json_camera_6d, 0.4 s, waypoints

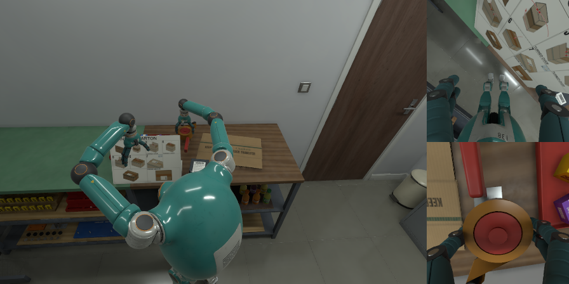R -209 -77 1641, -4 76 65, -100 -8 3, 99, tips 0 -58 146, 12 57 147, -12 58 147. L -413 74 1197, -4 75 66, 65 -48 58, 126, tips 0 75 145, 12 -74 147, -12 -74 147. Base. Camera 1135, 4 -75 -66
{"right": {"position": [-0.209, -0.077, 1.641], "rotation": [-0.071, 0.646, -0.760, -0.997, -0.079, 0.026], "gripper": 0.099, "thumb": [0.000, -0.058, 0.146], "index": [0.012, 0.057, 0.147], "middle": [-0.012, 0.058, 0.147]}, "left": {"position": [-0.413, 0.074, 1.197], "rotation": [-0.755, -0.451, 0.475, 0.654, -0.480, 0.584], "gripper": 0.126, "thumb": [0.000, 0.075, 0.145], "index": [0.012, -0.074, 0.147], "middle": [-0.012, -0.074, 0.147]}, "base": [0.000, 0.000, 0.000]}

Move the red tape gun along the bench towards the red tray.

{"right": {"position": [-0.206, -0.078, 1.641], "rotation": [-0.072, 0.645, -0.761, -0.996, -0.082, 0.024], "gripper": 0.084, "thumb": [0.000, -0.025, 0.144], "index": [0.012, 0.030, 0.146], "middle": [-0.012, 0.032, 0.147]}, "left": {"position": [-0.411, 0.074, 1.197], "rotation": [-0.755, -0.454, 0.473, 0.655, -0.477, 0.587], "gripper": 0.126, "thumb": [0.000, 0.075, 0.145], "index": [0.012, -0.074, 0.147], "middle": [-0.012, -0.074, 0.147]}, "base": [-0.001, -0.001, -0.001]}
